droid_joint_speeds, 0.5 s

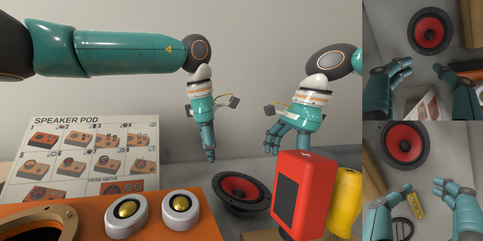R joints 77 66 -63 94 -92 73 -133, 541 -229 147, 20 19 -96, 98 -5 19, 40, tips 0 -29 145, 12 28 146, -12 27 146. L joints 91 31 -66 85 -101 80 -111, 516 -39 166, 18 -20 -96, -98 4 -19, 39, tips 0 29 146, 12 -28 147, -12 -28 147. Torso joints 479. Base. Camera 200 9 293, 98 9 -15, 10 -100 0

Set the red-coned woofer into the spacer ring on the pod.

[-0.03, -0.06, -0.02, -0.02, -0.05, -0.06, -0.02, 0.68, 0.000, 0.000, 0.000, 0.000, 0.000, 0.000, 0.000, 0.000, 0.000, -0.07, -0.07, -0.05, -0.25, -0.04, -0.12, -0.17, 0.69, 0.000, 0.000, 0.000, 0.000, 0.000, 0.000, 0.000, 0.000, 0.000, 0.000, 0.000, 0.000, 0.000]
